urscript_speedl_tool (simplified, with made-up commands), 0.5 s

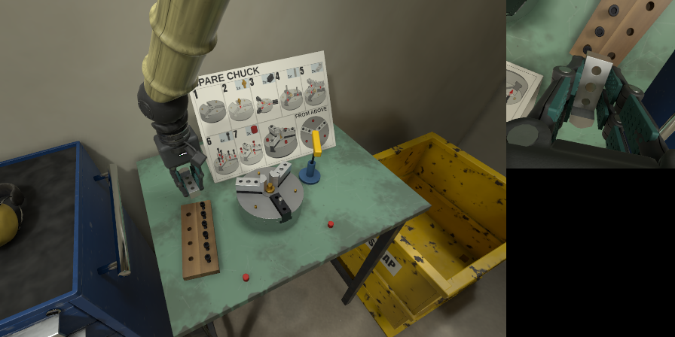R -174 472 422, -1 100 2, -87 0 -50, 26. Camera 582, -3 71 70, 100 4 0

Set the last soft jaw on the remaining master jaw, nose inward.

speedl(in_tool([0.166, -0.136, -0.071, -0.01, 0.01, 0.08]), a=5)
rq_move(255)
